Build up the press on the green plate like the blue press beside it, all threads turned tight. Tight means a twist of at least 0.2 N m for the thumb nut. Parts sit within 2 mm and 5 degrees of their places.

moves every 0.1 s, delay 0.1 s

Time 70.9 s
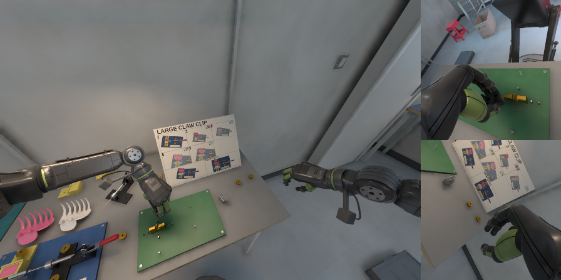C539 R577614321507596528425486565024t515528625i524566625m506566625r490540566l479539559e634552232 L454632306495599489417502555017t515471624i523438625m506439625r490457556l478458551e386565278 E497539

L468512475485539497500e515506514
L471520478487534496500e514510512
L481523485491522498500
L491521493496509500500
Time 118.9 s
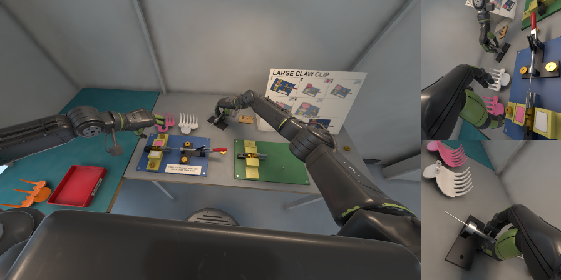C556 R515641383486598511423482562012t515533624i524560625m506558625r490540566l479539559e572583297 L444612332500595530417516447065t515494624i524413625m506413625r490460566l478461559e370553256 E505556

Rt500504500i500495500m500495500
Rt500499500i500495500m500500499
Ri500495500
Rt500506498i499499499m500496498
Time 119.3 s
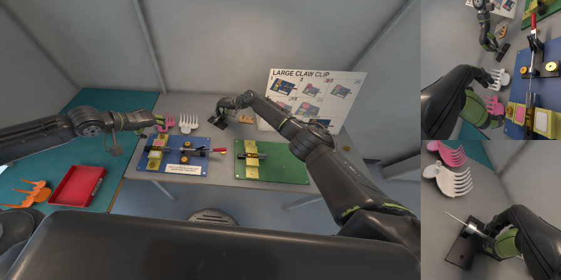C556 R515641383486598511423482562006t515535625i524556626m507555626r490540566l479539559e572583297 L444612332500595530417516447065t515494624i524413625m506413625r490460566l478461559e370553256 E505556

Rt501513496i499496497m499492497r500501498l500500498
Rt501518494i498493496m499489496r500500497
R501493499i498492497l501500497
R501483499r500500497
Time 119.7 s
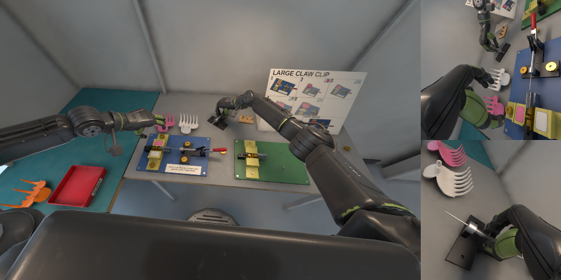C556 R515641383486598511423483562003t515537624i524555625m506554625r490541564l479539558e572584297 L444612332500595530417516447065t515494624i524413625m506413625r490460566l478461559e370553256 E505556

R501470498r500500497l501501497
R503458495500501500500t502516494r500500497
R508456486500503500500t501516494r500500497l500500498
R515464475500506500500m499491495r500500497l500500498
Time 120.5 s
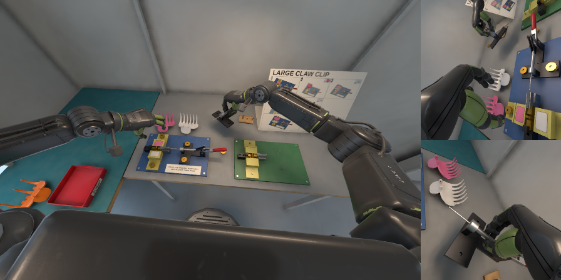C556 R523622369488599512431483570002t516537624i523554625m506553626r490540558l479540553e596576290 L444612332500595530417516447065t515494624i524413625m506413625r490460566l478461559e369553255 E505556

R521491459500509500500
R522492459499509500500i499494498r499502499l500501499
R522492459499509500500
R522492460499509500500e525494472
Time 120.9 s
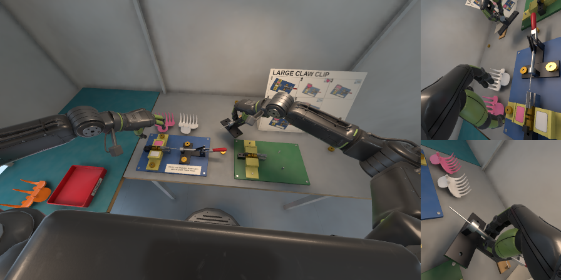C556 R533619352490599513441484579002t516537624i523554625m506553626r490541556l479541551e611576278 L444612332500595530417516447065t515494624i524413625m506413625r490460566l478461559e369553255 E505556

R523492461500509500500e523493471
R525493462500509499500e522493469
R528495464499510499500e521492467
R532496468499512500500t500516494m499490494r500501500e520489465
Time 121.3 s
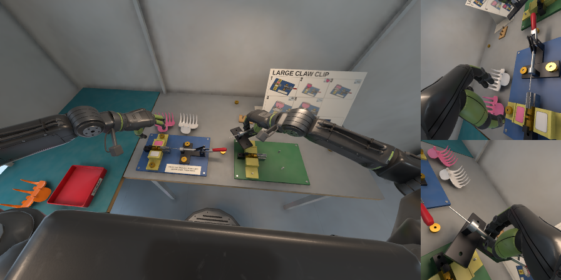C556 R543617336492599514453484587002t516537624i523555625m506553626r490543556l478542551e621574264 L444613333500595530417516447065t515494624i524413625m506413625r490460566l478461559e369553256 E505556

R536498474500514500500e518487465
R539500479500515499500e516485466
R542502485500515499500e513484468
R543504491500515500500e510483472
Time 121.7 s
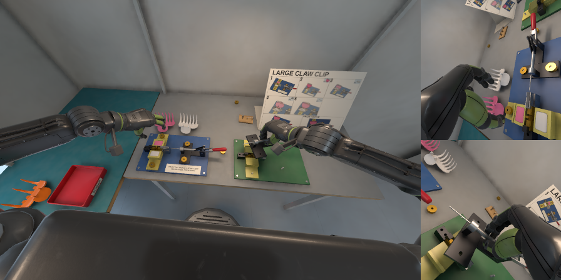C556 R558618325495599515471484594002t516537624i523555625m506553625r490543556l478542551e629569249 L444612333500595530417516447065t515494624i524413625m506413625r490460566l478461559e369553256 E505556

R543506495500515500500
R543506497501515500500
R543507498501515499500
R540511498501515499500
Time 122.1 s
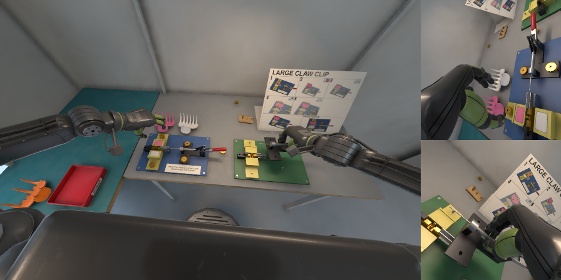C556 R574620322498599516490484598002t516537624i523555625m506553625r490543556l478542551e633562237 L444612333499595530417516447065t515494624i524413625m506413625r490460566l478461559e369553256 E505556

R530515498501511500500
R514517498
R502513498500501499500t499516495
R499505499
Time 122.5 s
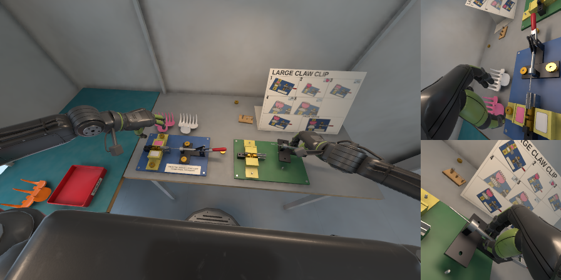C556 R589627322501598518508482598002t515537624i523555625m506553625r490543556l478542551e634560233 L444612333499595530417516447065t515494624i524413625m506413625r490460566l478461559e369553256 E505556

R499499499
hold
hold
R500497499
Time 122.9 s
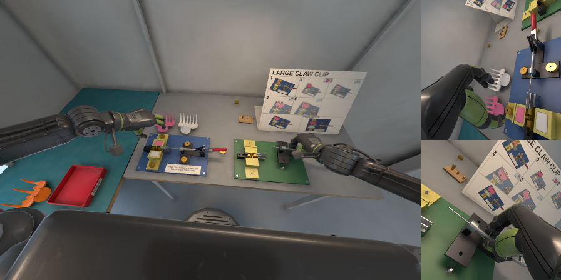C556 R590630322502598517509482598002t515537624i523555625m506553625r490543556l478542551e633562234 L444612333499595530417516447065t515494624i524413625m506413625r490460566l478461559e369553256 E505556

Rt499516494i500495498
hold
hold
hold
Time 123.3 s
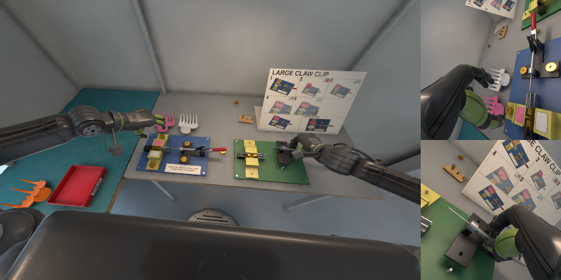C556 R590631322502598517508483598002t515537624i524555625m506553625r490543556l478542551e633562234 L444612333499595530417516447065t515494624i524413625m506413625r490460566l478461559e369553256 E505556

hold
R498497499
hold
hold
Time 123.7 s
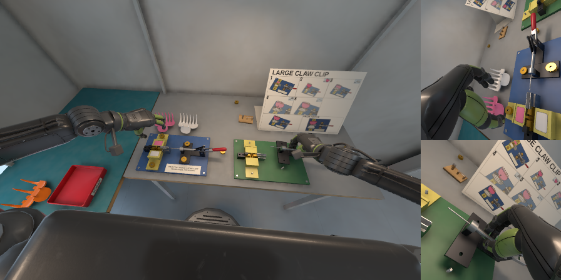C556 R590631322502598517509482598002t515537624i524555625m506553625r490543556l478542551e633562234 L444612333499595530417516447065t515494624i524413625m506413625r490460566l478461559e369553256 E505556

hold
hold
R499497498
R499497497
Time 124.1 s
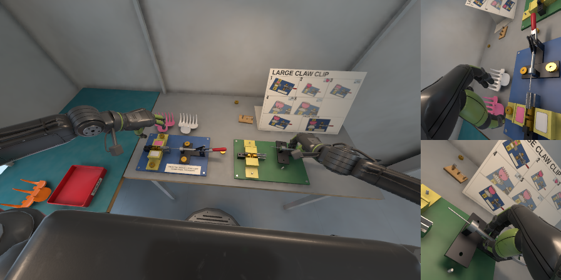C556 R589631322502598517508483598002t515537624i524555625m506553625r490543556l478542551e633562234 L444612333499595530417516447065t515494624i524413625m506413625r490460566l478461559e369553256 E505556

R499498496499499499500
R499498496498499499500m499489494
R498498495498499499500
R498498495498498498500
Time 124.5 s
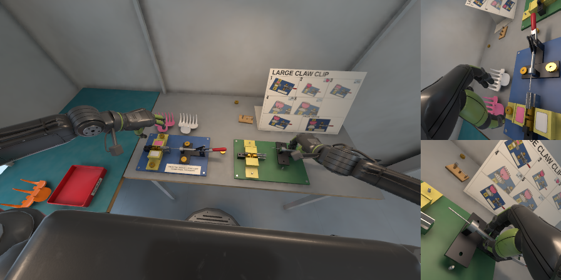C556 R589631321502599516508484598002t515537624i524555625m506553625r490543556l478542551e633562234 L444612333499595530417516447065t515494624i524413625m506413625r490460566l478461559e369553256 E505556

R499499495498498498500
R499499495498499498500
R498499494498499498500
R498498495499498499500
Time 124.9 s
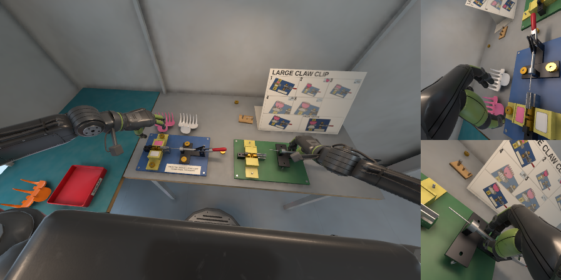C556 R589632319505599513505487599002t515537624i524555625m505553625r490543556l478542551e633562234 L444612333499595530417516447065t515494624i524413625m506413625r490460566l478461559e369553256 E505556

R499498496499498499500
R499498497499499499500
R499498497499500499500
R499497498
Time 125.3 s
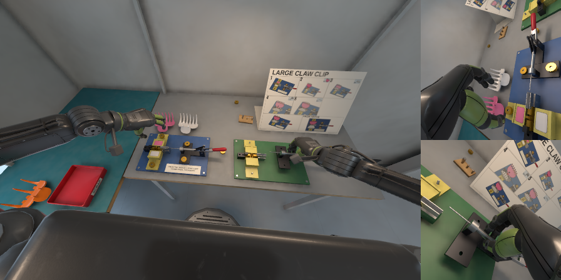C556 R589633318506599511503489599002t515537624i524555625m505553625r490543556l478542551e633562234 L444612333499595530417516447065t515494624i524413625m506413625r490460566l478461559e369553256 E505556

hold
hold
hold
R499497499498499499500
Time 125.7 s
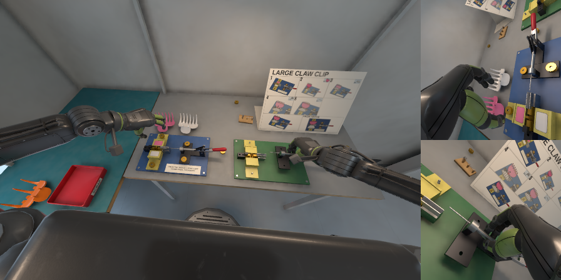C556 R588633318506599511503489599002t515537624i524555625m505553625r490543556l478542551e633562234 L444612333499595530417516447065t515494624i524413625m506413625r490460566l478461559e369553256 E505556

R499497499497498498500
hold
R500498499i499496499m500488493
R500499499
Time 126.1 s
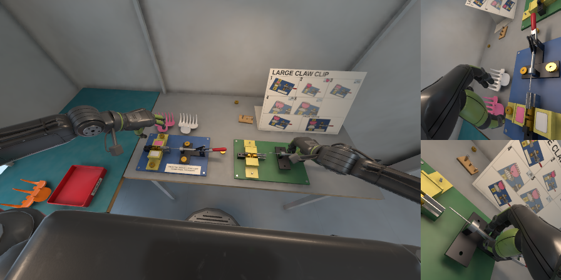C556 R588633317508599508501492600002t515537624i524555625m505554625r490543556l478542551e633562235 L444612333499595530417516447065t515494624i524413625m506413625r490460566l478461559e369553256 E505556

R499500499
R499500499
R499500499
R499500499
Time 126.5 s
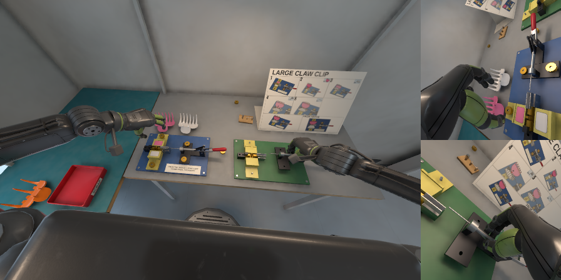C556 R588634317508599508501492600002t515537624i524555625m507553625r490543556l478542551e633563235 L444612333499595530417516447065t515494624i524413625m506413625r490460566l478461559e369553256 E505556

R499500499
hold
hold
hold
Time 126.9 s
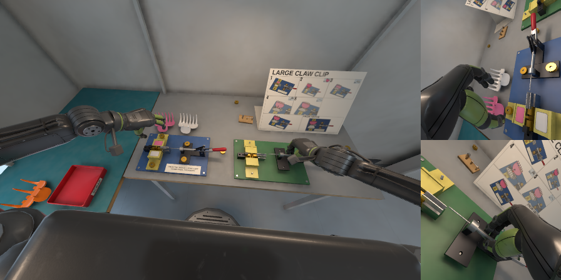C556 R588635317508599508501492600002t515537624i524555626m507553625r490543556l478542551e633563235 L444612333499595530417516447065t515494624i524413625m506413625r490460566l478461559e369553256 E505556

R500500499
R500504499
R499506499
R499504499
R499502499
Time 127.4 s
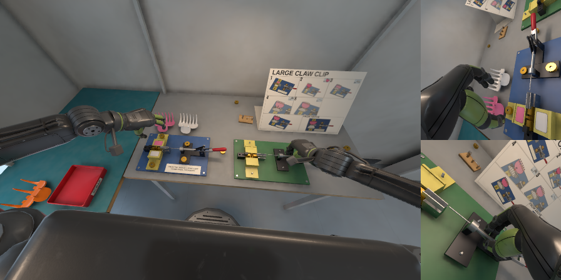C556 R588638318508599508501492600002t515537624i524555625m507553625r490543556l478542551e633564235 L444612333499595530417516447065t515494624i524413625m506413625r490460566l478461559e369553256 E505556

R500500499t501516494
hold
hold
R499500499t500508497i499498499m499494496 Lt500490500i500505500m500510500
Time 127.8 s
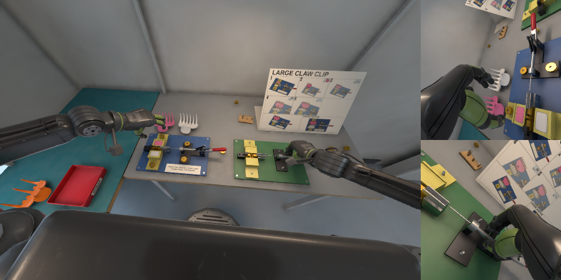C556 R589639318508599508501492600002t515538624i524555625m507553625r490543556l478542551e633565236 L444612333499595530417516447065t515494624i524413625m506413625r490460566l478461559e369553256 E505556

Rt499500500i500499500m500499500
Rt500498500i500503500m500502500 Lt500496500i500505500m500505500
Rt500496500i500505500m500505500 Lt500497500i500505500m500503500
Rt500490500i500512500m500513500r500499502l500499501 Lt500498500i500505500
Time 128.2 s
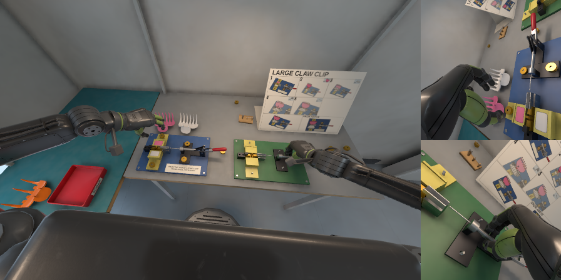C556 R588639318508599508501492600005t515536624i524556625m507555625r490543556l478542551e633565236 L444612333499595530417516447051t515486625i524418625m506421626r490460566l478461559e369553257 E505556

Rt500479500i500519500m500523500r500500504l500498505 Li500501500m500503499r500499499l501500500
Rt500484500i500517500m500518500r500499504l500499504 Li500502500m500501500
Rr500497504l501498504 Lt500496500i500502500m500502500
Rr500497504l501499504 Lt500500499i499500500m500499500
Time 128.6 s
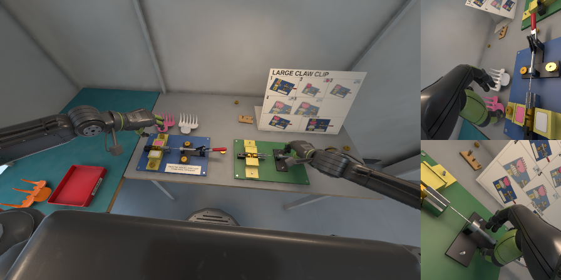C556 R588639318508599508501492600043t515518624i524575625m507576625r490542560l478540555e633565236 L444612333499595530417516447046t515484625i524422625m506424625r490460566l479461559e369553257 E505556

Rr500499504l501499504 Lt500501500i500501500r500500501
Rr500501503 Lt500501500m500499500
Rr500500502
Rr500500502l500500501
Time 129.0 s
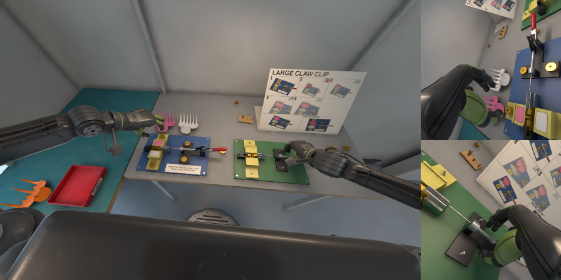C556 R588639318508599508501492600045t515517624i524577625m507577625r490540565l479539559e633565236 L444612333499595530417516447045t515483624i524423625m506423625r490460566l479461559e369553257 E505556

hold
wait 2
R500494499 L504500499500501500500
R500486499 L512501499500504500500
R503473500 L525503498500508500500
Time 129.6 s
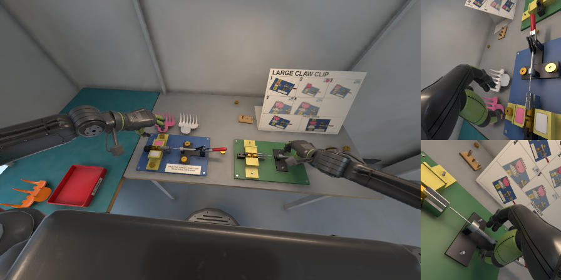C556 R588638318508599508501492600045t515517624i524577625m507577625r490540566l479539559e633565236 L445613333500595530416516448045t515483624i524423625m506423625r490460566l479461559e369553257 E505556

R509458502501499499500 L540505497500513501500
R521456505504496497500 L550507497500517501500
R539467509507492495500 L555508497500518501500
R551479512508490495500 L557509497499518502500
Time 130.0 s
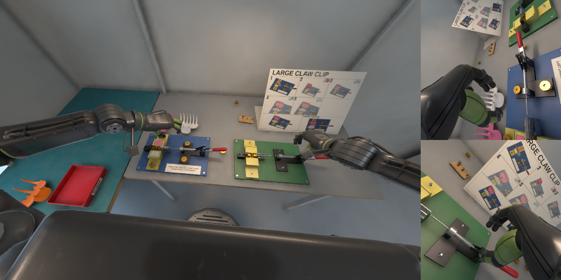C556 R595622320511599512496488599045t515517624i524577625m507577625r490540566l479539559e634557231 L463616332505596529407515466045t515483624i524423625m506423625r490460566l479461559e374558269 E505556

R557487513507489495500 L558508497497519503500e535512550
R553494512503490496500 L553507498495517503500e536506546
R546499511500492499500 L545505498495514504500e535503539
R539501510497493501500 L538504498495512504500
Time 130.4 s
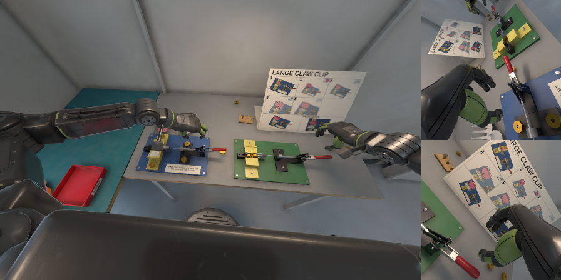C556 R618618326514597521481482596045t515517624i524577625m507577625r490540566l479539559e634549223 L487620331507597522401510491045t515483624i524423625m506423625r490460566l479461559e388563290 E505556

R536502509495493501500 L535504498494512504500
R535505510493493503500 L535505498493512503500
R535507511491492505500 L536505499492512503500
R535510511490492505500 L536507499492512504500
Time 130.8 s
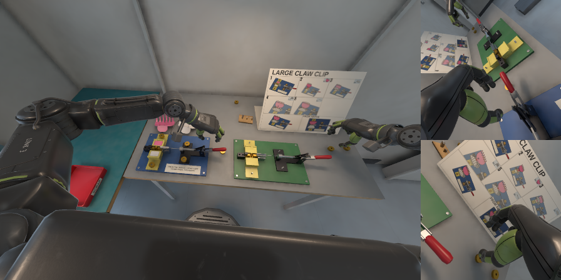C556 R635620330509599513472490595045t515517624i524577625m507577625r490540566l479539559e634552228 L503622330504599511400503508045t515483624i524423625m506423625r490460566l479461559e404565303 E505556

R532517510491493505500 L533515499493511504500
R529524508492494505500e490524542 L528522499493509503500
R518524504495496503500e490518531 L517522499496506501500
R507518501 L505518498
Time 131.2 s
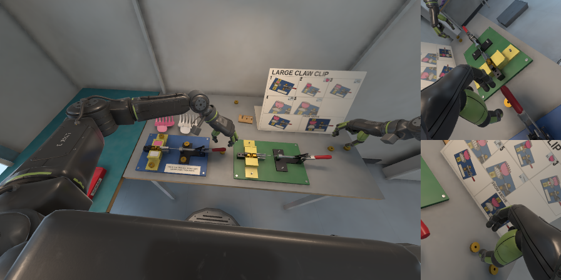C556 R647629334499600501463499593045t515517624i524577625m507577625r490540566l479539559e631563242 L516630329500600500403500523045t515483624i524423625m506423625r490460566l479461559e422570310 E505556

R500511497 L498511498
R499503497 L498505498
hold
hold
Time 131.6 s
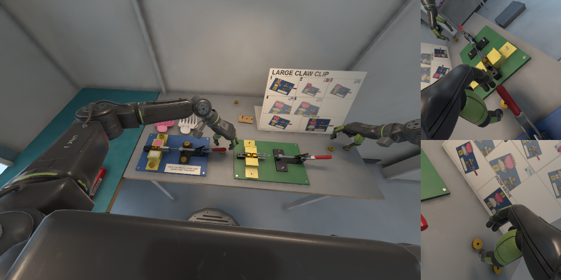C556 R648633334500600500462500593045t515517624i524577625m507577625r490540566l479539559e630567246 L517634329500600500403500524045t515483624i524423625m506423625r490460566l479461559e425573310 E505556

hold
hold
hold
hold
L498499499
